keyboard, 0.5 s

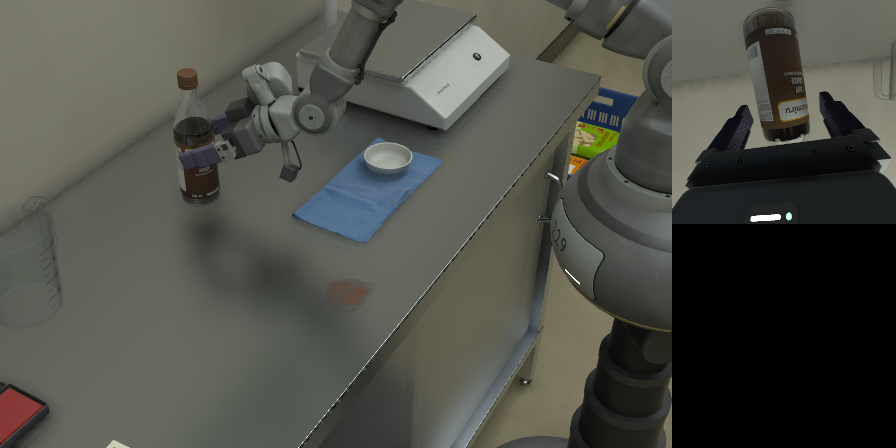R -228 815 1308, -88 42 23, -25 0 -97, 94. Camera 925, -1 60 80, 100 1 0

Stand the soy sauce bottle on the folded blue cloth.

> a15 f7 w4
